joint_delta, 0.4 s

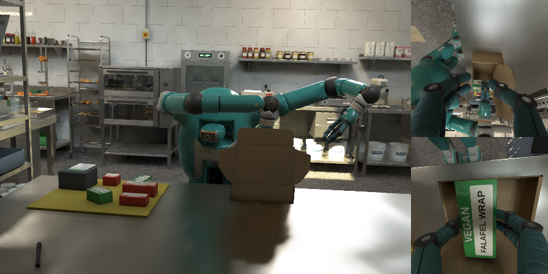R joints 118 1 -72 67 96 -98 0, 363 193 148, -1 -12 -99, 0 99 -12, 50, tips 0 -34 145, 12 33 147, -12 33 147. L joints 82 121 -74 91 -31 93 -10, 328 470 247, 0 -62 -79, 100 0 -1, 30, tips 0 24 146, 12 -23 147, -12 -23 147. Torso joints 450. Base. Camera 1957 76 530, -98 -7 -18, -7 100 3

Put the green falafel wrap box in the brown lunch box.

R511480487459505515479485t500510498i500491498m500491498 L499499499499501499499499t500501499i500500500m500500500 B500500500
